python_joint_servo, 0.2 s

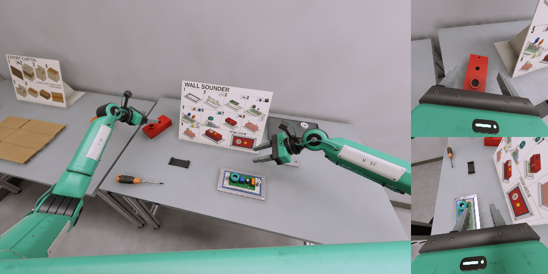R joints 39 67 -58 114 -77 43 -50, 511 -223 137, 20 74 -64, 96 -27 0, 48. L joints 36 26 -19 76 -120 61 -34, 780 256 113, 58 -51 -64, -66 -75 0, 88. Torso joints 746. Base. Head -2 49. Camera 134 -4 684, 66 -3 -75, -4 -100 0
right.servo_j([0.681, 1.174, -1.020, 1.990, -1.343, 0.748, -0.868])
right.gripper.move(0.048)
left.servo_j([0.627, 0.454, -0.337, 1.324, -2.101, 1.062, -0.600])
left.gripper.move(0.088)
torso.move(0.746)
base.move(0.000, 0.000, 0.000)
head.move(-0.040, 0.849)

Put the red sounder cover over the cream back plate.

right.servo_j([0.681, 1.175, -1.020, 1.991, -1.343, 0.747, -0.868])
left.servo_j([0.679, 0.403, -0.368, 1.192, -2.094, 1.028, -0.674])
head.move(-0.041, 0.849)
